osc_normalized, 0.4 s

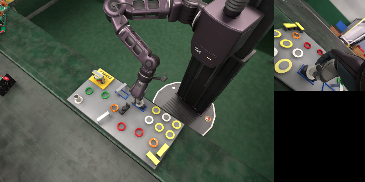R 416 -77 836, 0 2 -100, 98 21 1, 18, tips 12 23 104, 20 53 105, 5 55 105, -8 35 47, -18 35 43. Base. Camera 675 208 1617, -31 -37 -87, -76 65 0

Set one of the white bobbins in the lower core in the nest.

[0.000, 0.001, -0.096, 0.000, 0.000, 0.000, 0.92, 0.000, 0.000, 0.000, 0.000, 0.000, 0.000, 0.000, 0.000, 0.000, 0.000, 0.000, 0.000, 0.000, 0.000, 0.000, 0.000, 0.000, 0.000]
